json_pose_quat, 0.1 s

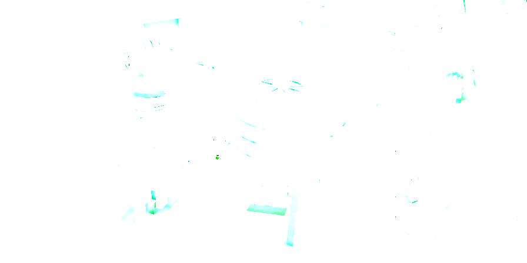R 431 -89 179, 0 0 -100, 0 -100 0, 128. L 304 516 32, 0 0 -100, -90 -45 0, 23. Base. Camera -231 837 403, 73 -58 -36, -62 -79 1
{"right": {"position": [0.431, -0.089, 0.179], "rotation": [0.000, -1.000, 0.000, 0.001], "gripper": 0.128}, "left": {"position": [0.304, 0.516, 0.032], "rotation": [0.000, -0.850, 0.526, 0.002], "gripper": 0.023}, "base": [0.000, 0.000, 0.000]}

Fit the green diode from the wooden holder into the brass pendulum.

{"left": {"position": [0.303, 0.515, 0.035], "gripper": 0.028}}
